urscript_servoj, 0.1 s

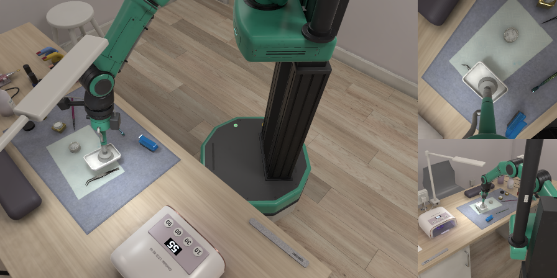R joints -39 62 13 56 0 37 -141, 531 387 42, 15 12 -98, 1 -99 -12, 0. Torso joints 731. Camera 237 925 812, -1 -62 -79, -100 1 0
servoj([-0.6848, 1.0846, 0.2289, 0.9838, 0.0072, 0.6535, -2.4643])
rq_move(255)
set_torso([0.731])

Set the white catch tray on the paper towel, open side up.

servoj([-0.6333, 1.2797, 0.1322, 0.7769, 0.0005, 0.7908, -2.4943])
